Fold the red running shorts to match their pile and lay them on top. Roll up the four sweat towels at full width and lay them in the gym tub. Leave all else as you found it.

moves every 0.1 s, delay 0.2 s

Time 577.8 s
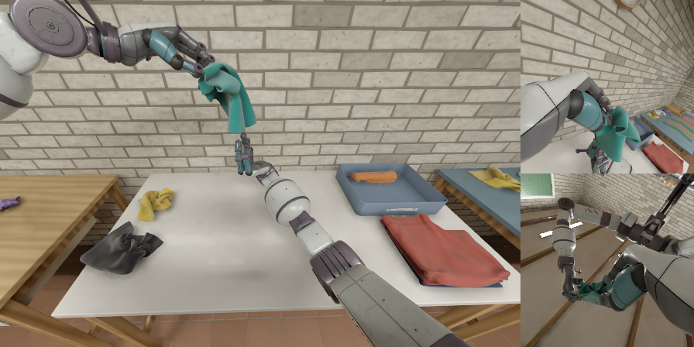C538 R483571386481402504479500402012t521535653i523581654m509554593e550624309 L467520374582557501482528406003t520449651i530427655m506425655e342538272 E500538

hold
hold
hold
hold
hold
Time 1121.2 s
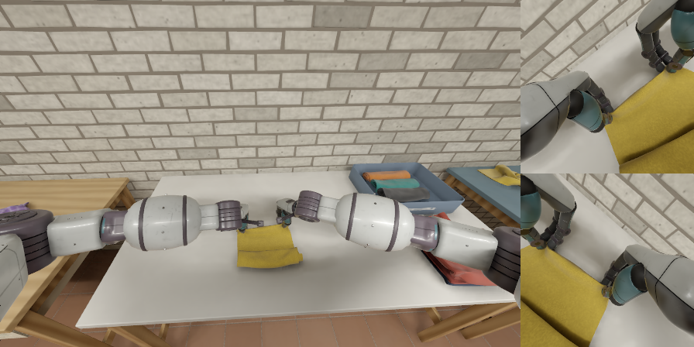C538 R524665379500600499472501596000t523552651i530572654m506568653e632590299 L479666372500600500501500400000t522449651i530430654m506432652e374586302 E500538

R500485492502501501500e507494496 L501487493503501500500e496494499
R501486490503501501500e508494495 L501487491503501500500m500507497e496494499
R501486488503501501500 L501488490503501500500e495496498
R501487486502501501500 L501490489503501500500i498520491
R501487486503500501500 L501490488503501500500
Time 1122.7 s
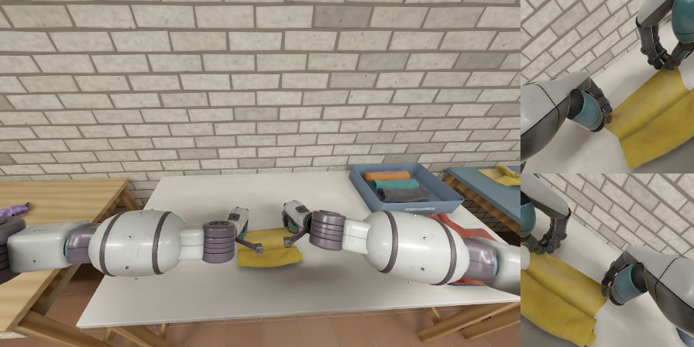C538 R527646359495598520478479595000t523552651i530572655m506568653e645588285 L481650355501598521495521402000t520448651i528430654m506432652e366584296 E500538

R500500497501501500500e501500499
L500501501500500500500
hold
hold
hold
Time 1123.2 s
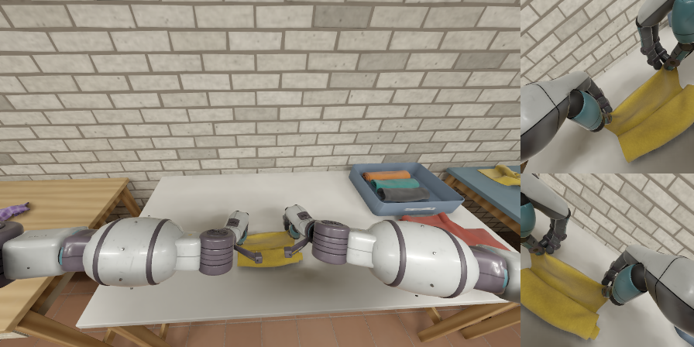C538 R527646355494597524479476595000t523552651i530572655m506568653e646589283 L481649351501597524493524403000t520448651i528429654m506432652e365585294 E500538

hold
R501499492502500500500 L501499493502501499500
R502497483504501500500 L502497485504502498500
R502498479505501501500 L502498481505502499500i501521491
R501501480505501501500i499479491 L501500483506502499500e497506493
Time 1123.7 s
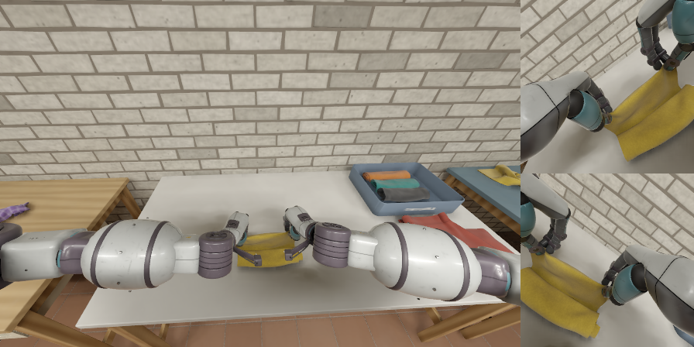C538 R527645351495596526480473594000t523552651i530572655m506568653e647589280 L482649348503596527492527404000t520448651i528429654m506432652e364587292 E500538

R502505481505502501500 L501504484506502499500e497506493
R502507482505502501500 L501506485505501499500
R501508483506501501500 L501507485505501500500t504474488
R501509483506501501500e502508489 L501508485505502500500
R501510483505501500500e501508489 L501508486506502499500
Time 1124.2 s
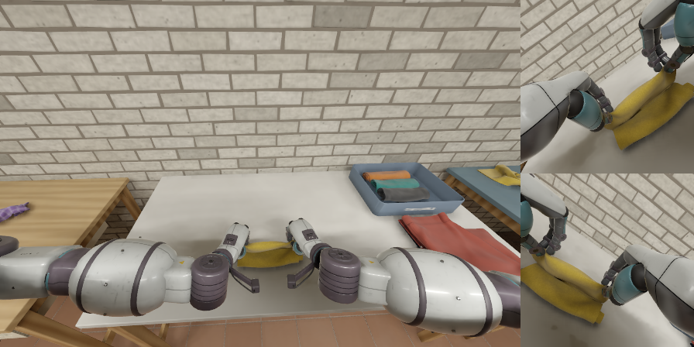C538 R528646343493593535483464592000t523552651i531572655m506568653e649593274 L482650341505593536490536407000t522448651i530430654m506432653e363590289 E500538

R501511484505501500500e500510488 L501509487506501499500
R501513485505501501500e500511487 L501511488505501499500
R501515486506501501500e500512487 L501513488505501499500
R502514488506501501500e499511487 L501512489506501499500
R501516488507501501500e498511488 L501513490507501499500
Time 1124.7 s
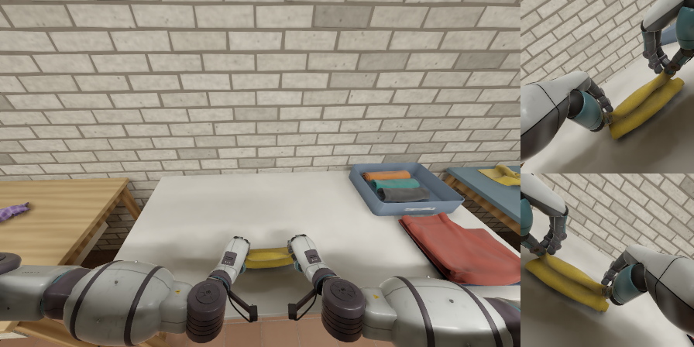C538 R529652334492589544485455588000t522552651i531572655m506568653e650598268 L483655334506589545488545412000t522448651i530430654m506432653e363596284 E500538

R501517490507501501500 L500514491507501499500
R501517492507501501500 L500514493507501498500
R500516494505501501500 L500513496505500499500
R500514498 L500511499503500500500e503505499
R500510501501500500500 L500507501e502501502
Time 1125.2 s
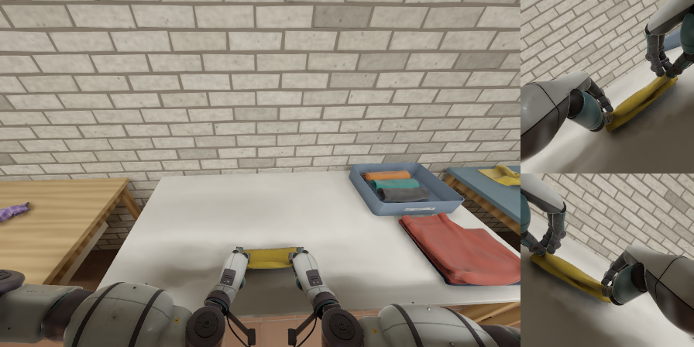C538 R529661329492583556488444582000t522552651i531572655m506568653e649605260 L483662330509582556488557418000t521448651i530430654m506432653e364604278 E500538

R500508501 L500505501
L500503500
hold
hold
hold
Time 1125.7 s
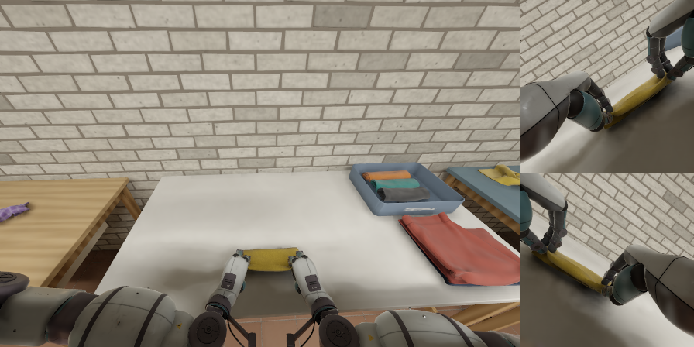C538 R529664330491582557488443581000t522552651i531572655m506568653e649607260 L484664330509582557488558419000t521448651i530430654m506432653e364604278 E500538

Rt503525489 Lt504475489
Rt502518493i498484494m500495498 Lt503482493i499515494m500504498
Rt500503499i499494498m500501500 Lt501497499i499505498m500499500
Rt499492502i499500500m500505501 Lt500508502i499498500m500495501
Rt499490502i500501500m500505501 Lt500510502i499497500m500495501
Rt499490502m500504501 Lt500510502m500496501
Rt500495501 Lt500505501
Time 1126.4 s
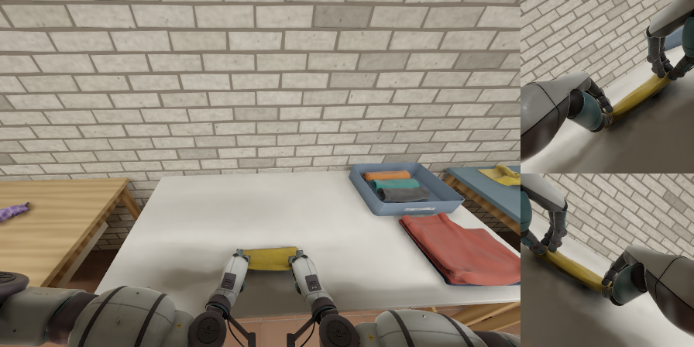C538 R529664330491582557488443581003t522548652i530572655m506571654e649606260 L483664330509582557488557419002t521452652i530429654m506429654e364604278 E500538

Rt500496500i500504500m500504500 Lt500505500i500496500m500496500
Lt500503500
hold
hold
hold
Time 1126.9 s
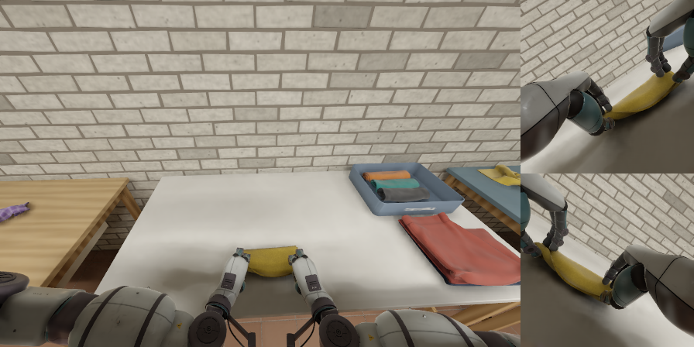C538 R529664330491582557488443581018t521539653i530577655m505577654e649606260 L483664330509582557488557419018t521461653i529423654m506423654e364604278 E500538

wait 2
R500500498t501499500i500501500m500501500 L500499498t500501500i500499500
R500499496i500502500 L500499496i500498500m500499500
R500497494t500498500i500502500m500502500 L500498494t500502500m500498500
R500496493t500498500 L500496493
R500493493t500495500i500504500m500504500 L500493493t500504500i500496500m500496500
R500491493t500498500i500501500m500501500 L500491493t500502500i500498500m500499500
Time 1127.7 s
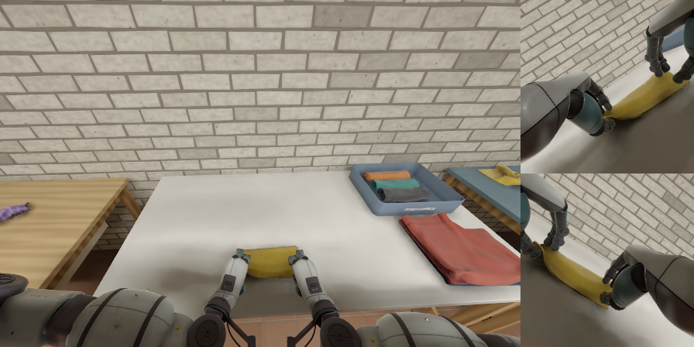C538 R529663328491582557488443581021t521538653i530579655m505579654e649606259 L484664328509582557487557419021t521463653i529421654m506421654e364604278 E500538

R500489495t500496500i500504500m500504500 L500489495t501504500i500496500m500496500
R500488497t500499500i500501500m500501500e503495502 L500488497t501501500i500499500m500499500e498495502
R500487499t500495500i500505500m500505500e502494504 L500487499t500504500i500496500m500495500e498494503
R500487500t500499500i500501500m500501500 L500487499t500501500i500499500m500499500e498495503
R500489500498500499500t500496500i500504500m500504500 L500488500498500500500t500505500i500496500m500496500
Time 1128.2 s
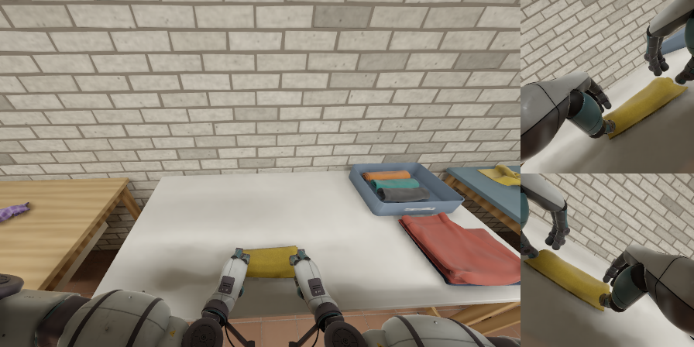C538 R529658325491582557488443581028t521534653i530582655m505583654e650605258 L484658326509582557487558419028t521466653i530418654m506418654e363604277 E500538

R500489500495500499500t500499500i500501500m500501500 L500489501495499500500t500502500i500499500m500499500
R500490503492499499500t500495500i500505500m500504500 L500490504491499501500t500505500i500496500m500496500
R500492506489499498500t500499500i500501500m500501500 L501493505488499502500t500501500i500499500m500499500
R500494509487499498500t500496500i500504500m500504500 L501493507487499502500t500504500i500496500m500496500
R500494511486499498500t500499500i500501500m500501500 L501494509487499502500t500501500i500499500m500499500e503485516
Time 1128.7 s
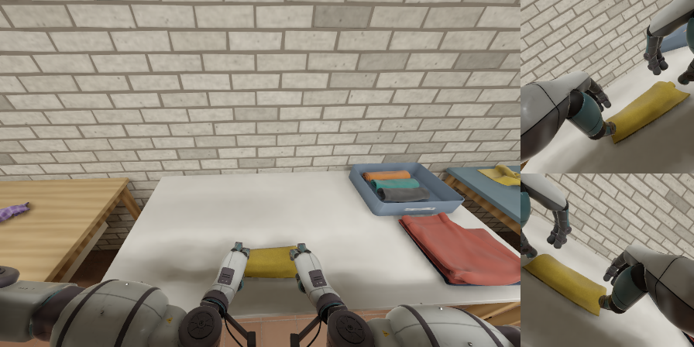C538 R530652325493587549486450586038t521529653i530587655m505587654e651601261 L484652326508587549488549414038t521471653i530413654m506413654e362600279 E500538

R500494513487499498500t500495500i500504500m500504500 L501494510487499502500t500504500i500495500m500496500e504484517
R499494514487499498500t501499500i500501500m500501500 L502494512487498502500t500501500i500499500m500499500e505485516
R500495514488499499500t501496500i500504500m500504500 L502495512488499502500t500504500i500496500m500496500e505487514
R500495515489499499500t500499500i500501500m500501500 L501496513489499502500t500501500i500499500m500499500e504487513
R500498515490499498500t500495500i500504500m500504500 L500498512490499502500t500505500i500496500m500496500e504489512
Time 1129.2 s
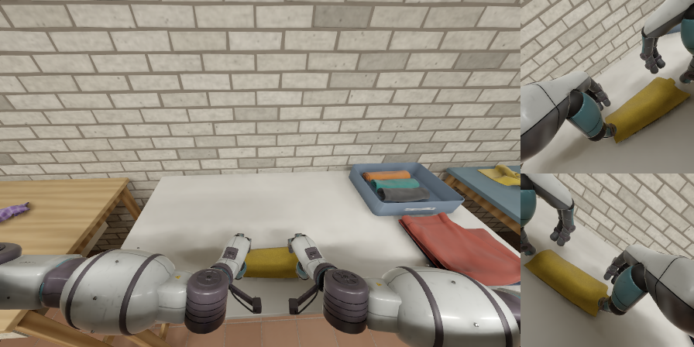C538 R529650331496596527483473595045t521525653i530591655m505591654e651595270 L484650330504596527490527404044t521474653i530409654m506409654e364593287 E500538

R500496515491499498500t500499500i500501500m501501500 L501496512491499501500t500501500i500499500m500499500e504488511
R500499515491499499500t500496500i500504500m501504500 L501498513491499501500t501504500i500496500m500496500
R500498514491499499500t500499500i500501500m500501500 L501498512491499501500t501501500i500499500m500499500
R501499513492500499500t500496500i500504500m500504500 L501499511493499501500t500505500i500496500m500496500
R500498511494500499500t500499500i500501500m500501500e497493511 L501499509494499501500t500501500i500499500m500499500
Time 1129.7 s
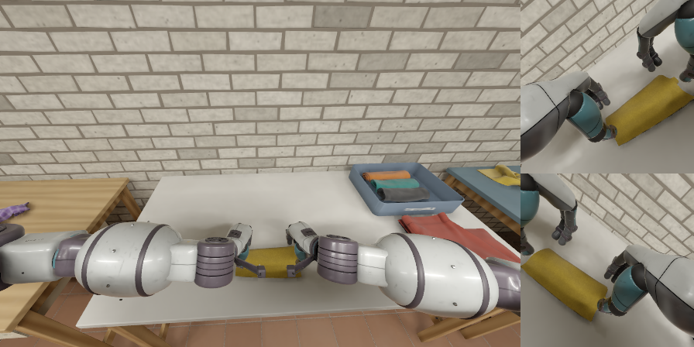C538 R529649339499600507481493598054t521521653i530595655m506595655e648589280 L484649337501600507491507401053t521479653i530405654m506405654e366586294 E500538

R500500507496500499500t500496500i500504500m500504500e498494509 L500500506496500501500t500504500i500496500m500496500
R500499505498499500500t500493500i500506500m500506500 L500499505497500500500t500506500i500494500m500494500
Rt500490500i500509500m500510500 L500500502t500510500i500491500m500491500
R500499502500500500500t500489500i500511500m500511500 Lt500511500i500489500m500489500
Rt500488500i500511500m500511500 Lt500512500i500489500m500489500
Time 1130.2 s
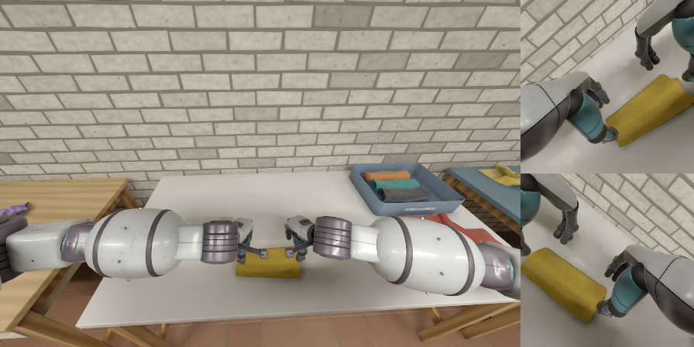C538 R530649342500600500480500598065t521515653i530601655m506601655e647587283 L484649339501600500492500400065t521484653i530399654m506399654e367584296 E500538

R500500500t500488500i500511500m500511500 Lt500512500i500489500m500489500
Rt500489500i500510500m500510500 Lt500511500i500490500m500489500
Rm500507500 Li500493500
hold
R500501500 L500501500
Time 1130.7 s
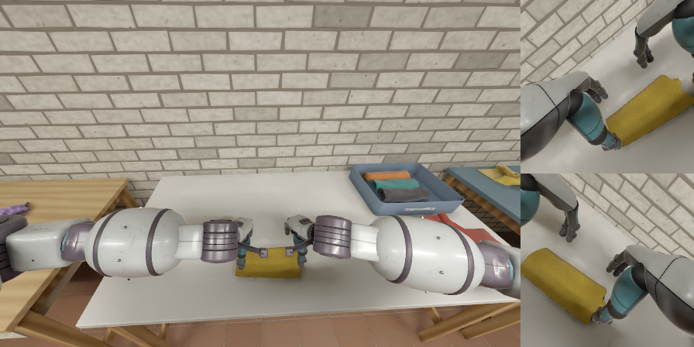C538 R530649342500600500480500598100t521498653i530618655m506618655e647587283 L484649339501600500492500400100t521502653i530382655m506382655e367584297 E500538

R499503501 L500503501
R499505502 L499505502
R499507503 L499507502
R499509504 L499509502500499500500
R499511504500499500500 L499511503
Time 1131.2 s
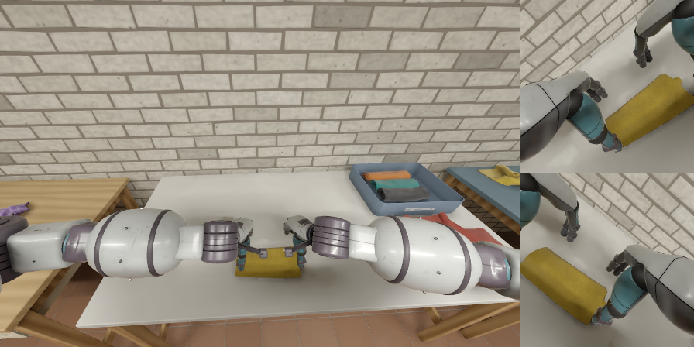C538 R529650343500600500480500598104t521496653i530620655m506620655e646588283 L484650340500600500492500400104t521504653i530380655m506380655e367585296 E500538

R499513504 L499512503
R499514504500499500500 L499513502501499501500e502504500
R499514503 L499514502e503504501
R499513502 L500513502500499500500
R499514500 L500514500
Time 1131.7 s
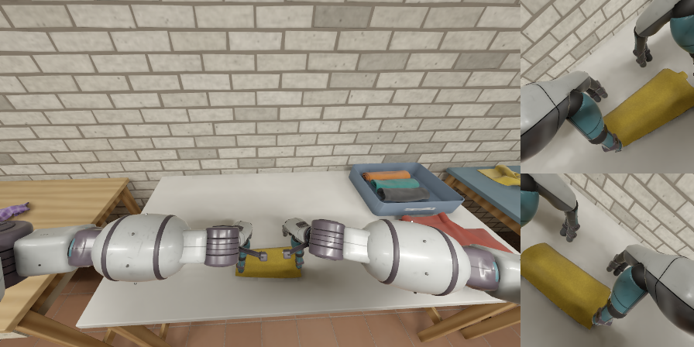C538 R529657345500600500479500598104t521496653i530620655m506620655e645590284 L483657341499600500493500400104t521504653i530380655m506380655e368587296 E500538

R500514500 L500513500
R500514500 L500514500
R500513500 L500514500
R500512500e499502500 L500513500
R500511500 L500511500
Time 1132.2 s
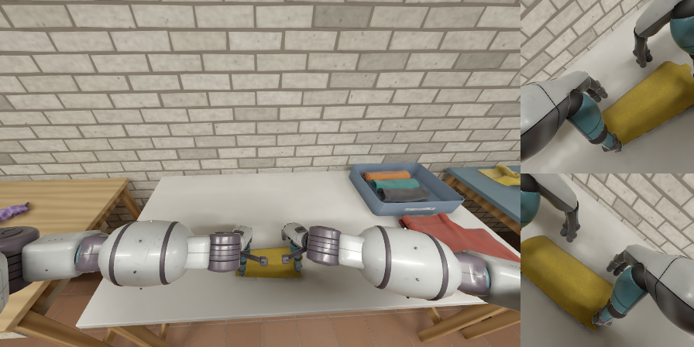C538 R528664345500600500479500598104t521496653i530620655m506620655e644594283 L483664342500600500494500400104t521504653i530380655m506380655e369591295 E500538

R500508500 L500508500
R500507499 L500506500e500500500
R500504500 L500504500e500499501
hold
hold
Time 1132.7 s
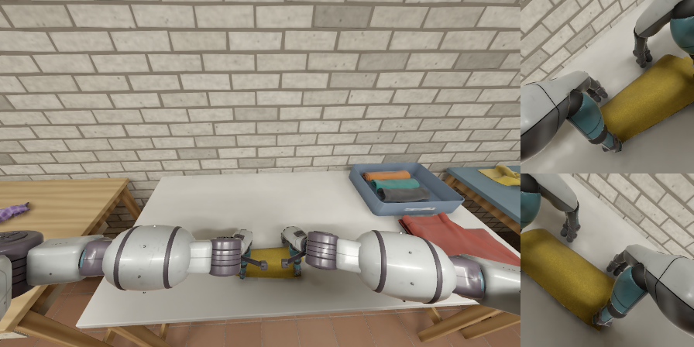C538 R528669345500600500479500598104t521496653i530620655m506620655e643595282 L483669342500600500494500400104t521504653i530380655m506380655e370593294 E500538

hold
hold
Rt501504500i500498500m500497500 Lt500497500i500504500m500503500
Rt501505500i500496500m500495500 Lt500496500i500505500m500505500
Rt500505500 Lt500496500i500505500
Rt500505500i500497500m500495500 Lt500496500i500505500m500505500
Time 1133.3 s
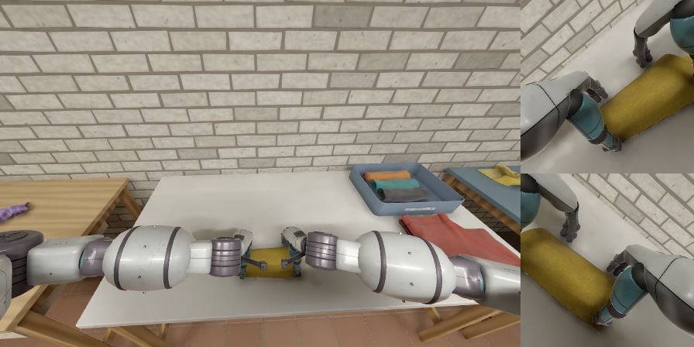C538 R528669345500600500479500598100t521498653i530618655m506619655e643595282 L483669342500600500494500400100t521503653i530382655m506381655e370593294 E500538

Ri500497500 Lt500496500i500503500m500504500
Rt500501500i500501500m500500499 Lt500499500m500501500
Rt500505501i500498500m500499500 Lt500495500i500504500m500502500
Rt500501500i500500499 Lt500499500i500501500m500501500
Rt500503500i500496500m500495501 Lt500498500i500502500m500502500
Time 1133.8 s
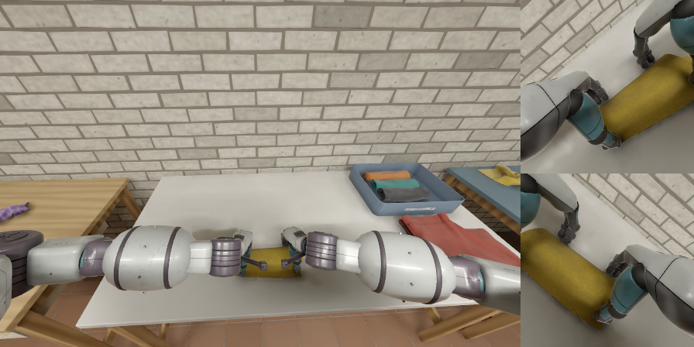C538 R528669345500600500479500598090t522504653i530615655m506614654e643595282 L483669342500600500494500400089t521497654i530388655m506387655e370593294 E500538

Rt500502500i500494500m500495500 Lt500501500i500502500
Rt500504500m500495500 Lt500497500i500505500m500504500
Ri500496500m500495500 Li500505500m500505500
Rt500503500i500496500m500496500 Lt500497500i500504500m500505500
Rt500499500i500500499m500500499 Lt500497500m500504500
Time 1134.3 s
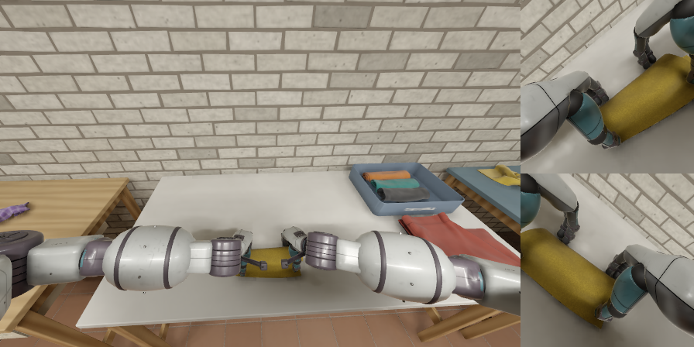C538 R528669345500600500479500598080t522508654i530608655m506608655e643595282 L483669342500600500494500400082t521494654i530393655m506390655e370593294 E500538

Rt500503500i500498500m500499500 Lt500497500m500503500
Rt499500500 Lt500497500
Rm500500501 Lt500499500i500502500
Rt500503500i500496500m500499500 Lt500496500i500505500m500502500
Rt500505500i500495500m500498500 Lt500495500i500505500
Lt500495500i500504500m500503500
